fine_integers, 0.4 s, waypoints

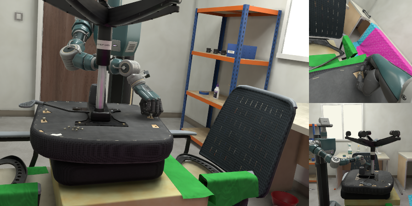R 374 408 818, 2 9 -100, 17 98 9, 5, tips 17 32 106, 20 59 108, 6 45 76, -10 41 68, -21 40 61. Camera 1526 888 1144, -91 -37 -21, -40 91 11
37403,40814,81800,2681,31142,1358,496,1705,3196,10583,1954,5888,10810,615,4498,7641,-1013,4099,6774,-2133,3992,6075

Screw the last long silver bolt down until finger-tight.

37433,40822,81817,2695,31135,1346,0,969,3674,10541,2553,5262,10765,611,4496,7558,-1015,4102,6789,-2069,4001,5991
